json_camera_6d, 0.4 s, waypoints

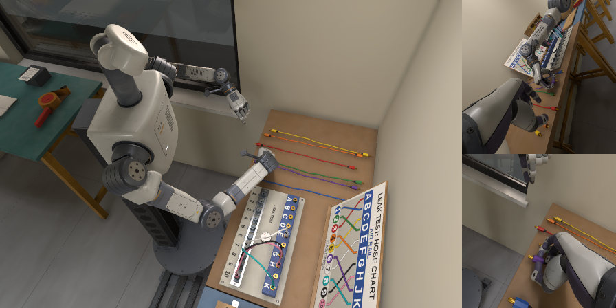R 124 43 1435, -20 49 85, 30 -79 53, 1, tips 18 35 106, 20 57 108, 7 43 68, -10 40 61, -21 40 55. L 54 -163 1453, 39 70 60, -30 -52 80, 16, tips 15 -25 124, 15 -68 125, 7 -44 75, -10 -40 66, -22 -39 60. Base. Camera 1203, -8 -58 -81
{"right": {"position": [0.124, 0.043, 1.435], "rotation": [-0.933, -0.361, -0.012, 0.299, -0.792, 0.532], "gripper": 0.001, "thumb": [0.018, 0.035, 0.106], "index": [0.020, 0.057, 0.108], "middle": [0.007, 0.043, 0.068], "ring": [-0.010, 0.040, 0.061], "little": [-0.021, 0.040, 0.055]}, "left": {"position": [0.054, -0.163, 1.453], "rotation": [-0.872, 0.490, -0.004, -0.296, -0.521, 0.801], "gripper": 0.016, "thumb": [0.015, -0.025, 0.124], "index": [0.015, -0.068, 0.125], "middle": [0.007, -0.044, 0.075], "ring": [-0.010, -0.040, 0.066], "little": [-0.022, -0.039, 0.060]}, "base": [0.000, 0.000, 0.000]}

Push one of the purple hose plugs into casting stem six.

{"right": {"position": [0.128, 0.019, 1.357], "rotation": [-0.983, -0.149, 0.109, 0.184, -0.859, 0.479], "gripper": 0.000, "thumb": [0.021, 0.052, 0.096], "index": [0.022, 0.040, 0.096], "middle": [0.007, 0.043, 0.064], "ring": [-0.010, 0.040, 0.058], "little": [-0.021, 0.041, 0.052]}, "left": {"position": [0.114, -0.140, 1.432], "rotation": [-0.869, 0.488, -0.080, -0.356, -0.505, 0.787], "gripper": 0.016, "thumb": [0.015, -0.025, 0.124], "index": [0.015, -0.068, 0.125], "middle": [0.007, -0.043, 0.074], "ring": [-0.010, -0.040, 0.066], "little": [-0.021, -0.039, 0.060]}, "base": [0.000, 0.000, 0.001]}
